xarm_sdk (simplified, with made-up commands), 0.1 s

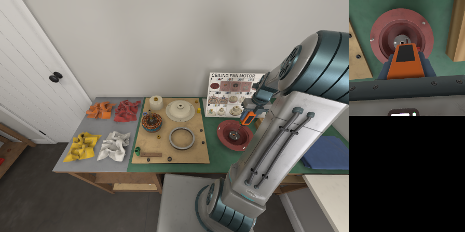R 468 -182 186, 0 0 -100, 7 -100 0, 42. Base. Camera 0 158 717, 64 7 -77, 10 -99 0
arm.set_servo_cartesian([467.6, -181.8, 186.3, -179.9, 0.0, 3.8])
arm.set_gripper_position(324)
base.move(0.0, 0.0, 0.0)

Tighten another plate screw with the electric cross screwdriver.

arm.set_servo_cartesian([466.9, -181.9, 183.3, -179.8, 0.5, 3.4])
arm.set_gripper_position(246)
